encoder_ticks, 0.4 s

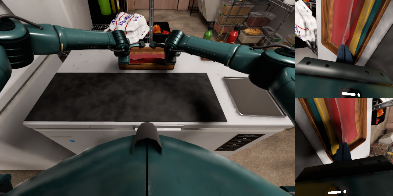R joints 80 19 -91 66 -130 59 149, 689 -107 884, 62 -1 -79, 79 0 62, 2. L joints 94 15 -117 65 -113 46 158, 690 104 884, 62 0 -79, -79 0 -62, 2. Torso joints 369. Base. Head 0 52. Camera 104 0 1289, 61 0 -79, 0 -100 0
2955,2263,1017,2797,572,2722,3738,2,3114,2223,718,2791,762,2575,3842,2,369,0,0,2048,2047,2640

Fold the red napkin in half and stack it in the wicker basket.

2954,2273,1016,2818,567,2729,3750,0,3117,2229,716,2808,754,2579,3856,0,369,0,0,2048,2048,2640
